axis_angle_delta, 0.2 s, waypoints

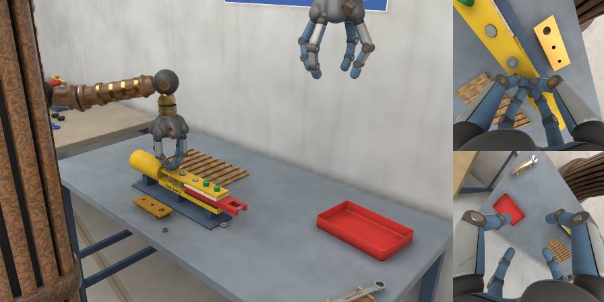R 569 -378 525, 0 0 -100, 0 100 0, 102, tips 0 -61 179, 61 0 179, 0 61 179, -61 0 179. L 470 153 135, 0 -1 -100, -97 -25 1, 11, tips 0 14 179, 17 1 178, 0 -17 179, -16 1 179. Base. Camera -339 -927 735, 65 65 -38, 71 -71 0

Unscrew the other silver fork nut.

right position: 0.0 0.0 0.0; rotation: -0.60 -0.80 0.04 0.1; gripper: 10.2; thumb: 0.0 0.0 0.0; index: 0.0 0.0 0.0; middle: 0.0 0.0 0.0; ring: 0.0 0.0 0.0
left position: 0.1 -0.1 0.0; rotation: 0.02 0.00 1.00 27.0; gripper: 0.0; thumb: 0.0 -1.1 -0.6; index: -1.8 -0.5 -1.1; middle: -0.1 1.9 -1.1; ring: 1.8 -0.4 -1.0
base: 0.0 0.0 0.0
